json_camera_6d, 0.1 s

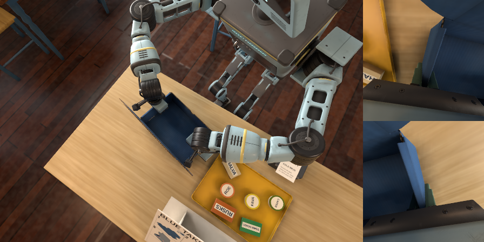R -109 -54 995, 2 31 95, -69 -68 24, 9. L 73 132 923, 2 33 95, -69 -68 25, 9. Base. Camera 946, -2 -33 -94
{"right": {"position": [-0.109, -0.054, 0.995], "rotation": [-0.723, 0.660, -0.204, -0.690, -0.682, 0.241], "gripper": 0.009}, "left": {"position": [0.073, 0.132, 0.923], "rotation": [-0.724, 0.655, -0.214, -0.689, -0.681, 0.247], "gripper": 0.009}, "base": [0.000, 0.000, 0.000]}

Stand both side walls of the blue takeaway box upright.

{"right": {"position": [-0.108, -0.051, 1.005], "rotation": [-0.721, 0.661, -0.207, -0.693, -0.680, 0.240], "gripper": 0.007}, "left": {"position": [0.074, 0.136, 0.933], "rotation": [-0.723, 0.656, -0.217, -0.691, -0.680, 0.246], "gripper": 0.007}, "base": [0.000, 0.000, 0.000]}
